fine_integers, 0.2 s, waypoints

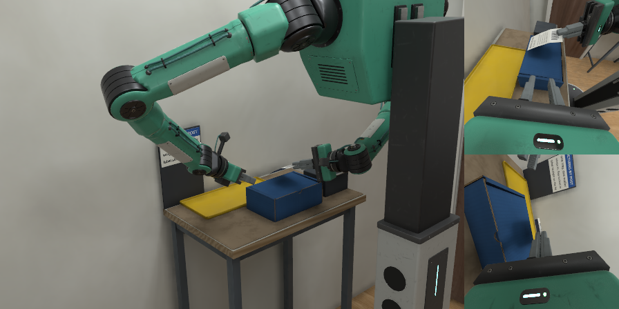R 332 -17 154, 92 31 -25, 26 0 97, 0. L 373 157 142, 3 -85 -52, -100 -1 -4, 28. Base. Camera -747 1044 699, 76 -57 -32, -61 -79 -4
33235,-1741,15408,12734,16200,13411,38,37256,15674,14209,16070,-16205,9359,2775,0,0,0

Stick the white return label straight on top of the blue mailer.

33501,-539,15360,12744,16253,13455,343,37263,15645,14220,16068,-16208,9357,2775,2,2,-1
